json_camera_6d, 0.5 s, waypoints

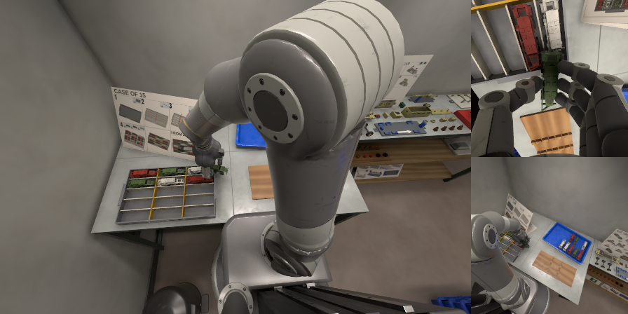R -101 38 758, 2 45 89, 16 -88 44, 21, tips 0 -23 175, 30 21 178, 0 21 178, -30 21 178. Base. Head -5 57. Camera 770, 0 -54 -84
{"arm": {"position": [-0.101, 0.038, 0.758], "rotation": [-0.987, -0.128, 0.092, 0.156, -0.884, 0.441], "gripper": 0.021, "thumb": [0.000, -0.023, 0.175], "index": [0.030, 0.021, 0.178], "middle": [0.000, 0.021, 0.178], "ring": [-0.030, 0.021, 0.178]}, "base": [0.000, 0.000, 0.000], "head": [-0.081, 1.001]}

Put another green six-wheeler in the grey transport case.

{"arm": {"position": [-0.167, 0.108, 0.723], "rotation": [-0.998, 0.061, -0.033, -0.070, -0.892, 0.446], "gripper": 0.006, "thumb": [0.000, -0.005, 0.169], "index": [0.030, 0.010, 0.174], "middle": [0.000, 0.013, 0.175], "ring": [-0.030, 0.009, 0.174]}, "base": [0.000, 0.000, 0.000], "head": [-0.080, 1.001]}
